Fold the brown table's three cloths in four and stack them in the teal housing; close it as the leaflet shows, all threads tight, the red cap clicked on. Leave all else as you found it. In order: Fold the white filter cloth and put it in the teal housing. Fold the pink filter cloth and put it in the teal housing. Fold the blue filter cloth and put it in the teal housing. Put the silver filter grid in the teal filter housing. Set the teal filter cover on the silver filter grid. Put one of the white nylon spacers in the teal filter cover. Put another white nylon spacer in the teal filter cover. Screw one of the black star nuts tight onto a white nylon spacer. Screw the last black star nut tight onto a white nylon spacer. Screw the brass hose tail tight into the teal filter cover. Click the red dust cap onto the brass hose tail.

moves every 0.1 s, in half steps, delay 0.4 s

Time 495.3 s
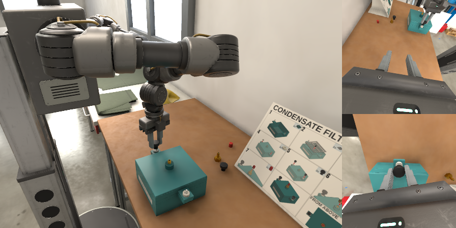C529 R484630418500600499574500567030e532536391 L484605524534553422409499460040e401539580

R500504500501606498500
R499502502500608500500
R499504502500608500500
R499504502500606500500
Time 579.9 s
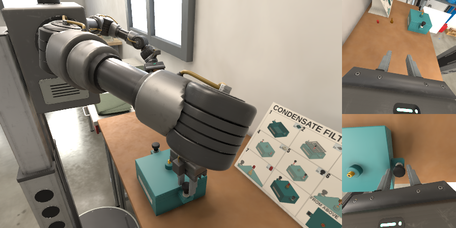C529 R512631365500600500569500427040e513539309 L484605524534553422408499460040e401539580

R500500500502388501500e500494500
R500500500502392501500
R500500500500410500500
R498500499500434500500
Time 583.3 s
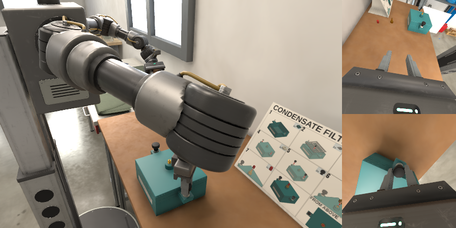C529 R512631365501600500455500411030e513539309 L484605524534553422408499460040e401539580

R499500502502612501500
R499500502502612501500
R499500502500612500500
R499500502500612500500
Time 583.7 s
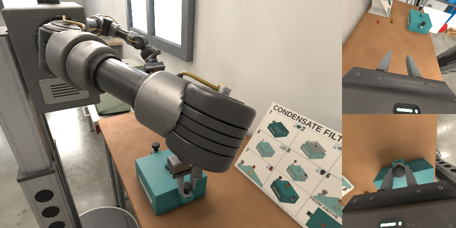C529 R512631365500600500405500468030e513539309 L484605524534553422408499460040e401539580

R499500502500610500500
R499500502500592500500e502498501
R499500502500566500500
R499500502500536500500
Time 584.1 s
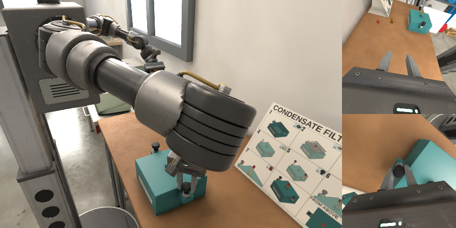C529 R512631365500600500410500543030e513539309 L484605524534553422408499460040e401539580

hold
R500500500500504500500
hold
hold
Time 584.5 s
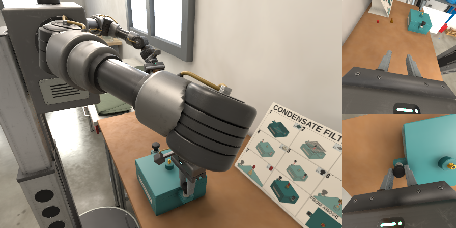C529 R512632365500600500452500588030e513539309 L484605524534553422409499460040e401539580

R500500500500498500510
hold
hold
hold
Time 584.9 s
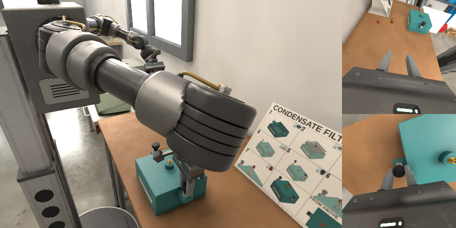C529 R512632365500600500459500591030e513539309 L484605524534553422409499460040e401539580

R500500500500490500500
R500500500500468500500
R500500500500440500500
R500500500500414500500
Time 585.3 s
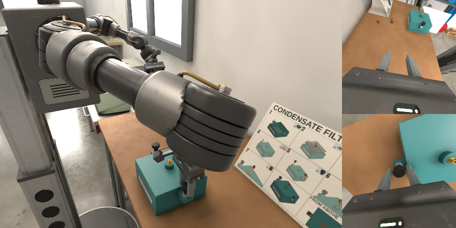C529 R512632365500600500458500591040e513539309 L484605524534553422409499460040e401539580

R500500500500396500500e501496498
R500500500500388500500
R500500500500388500500
R500500500500388500500
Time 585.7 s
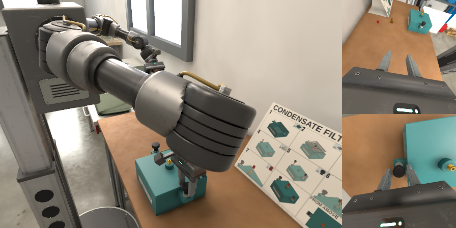C529 R512632365500600500440500580040e513539309 L484605524534553422409499460040e401539580

R500500500500388500500e501496498
R500500500500390500500
R500498500500390500500
R500498500500388500500
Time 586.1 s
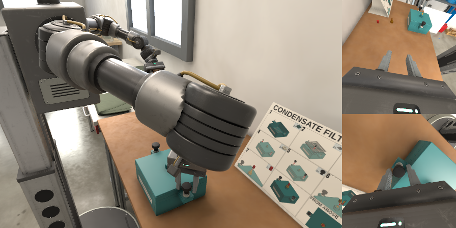C529 R512632365500600500402500519040e513539309 L484605524534553422409499460040e401538580

R498500499500388500500
R498500499500388500500e501496498
R500500500500388500500
R502500501500388500500
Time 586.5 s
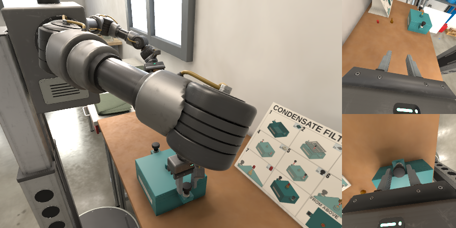C529 R512632365500600500417500445040e513539309 L484605524534553422409499460040e401538580

R500500500500388500500
R500500500502388501500
R500500500502390501500e500494500
R500500500500388500500
